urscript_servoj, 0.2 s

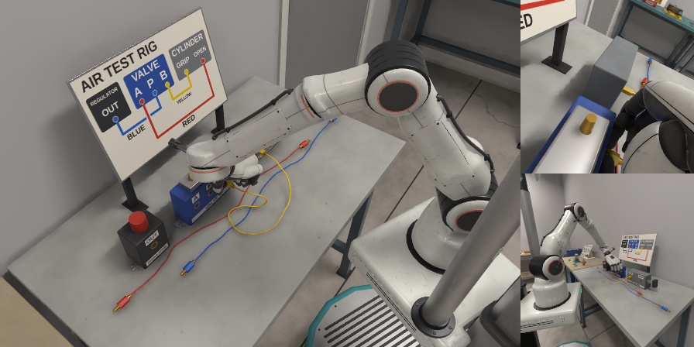R joints -53 31 99 -63 79 125, 516 349 54, 20 8 -98, 38 -92 0, 0, tips 24 49 154, 26 80 157, 9 62 98, -14 58 88, -31 56 79. Torso joints 530. Base. Camera -209 670 957, 58 -34 -74, -51 -86 0
servoj([-0.9216, 0.5435, 1.7351, -1.1081, 1.3804, 2.1743])
rq_move(254)
set_thumb([0.024, 0.049, 0.154])
set_index([0.026, 0.080, 0.157])
set_middle([0.009, 0.062, 0.098])
set_ring([-0.014, 0.058, 0.088])
set_little([-0.031, 0.056, 0.079])
set_torso([0.530])
set_base([0.000, 0.000, 0.0000])

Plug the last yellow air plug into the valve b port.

servoj([-0.9202, 0.5454, 1.7326, -1.1078, 1.3816, 2.1705])
rq_move(249)
set_thumb([0.024, 0.047, 0.154])
set_index([0.025, 0.083, 0.157])
set_little([-0.030, 0.056, 0.078])
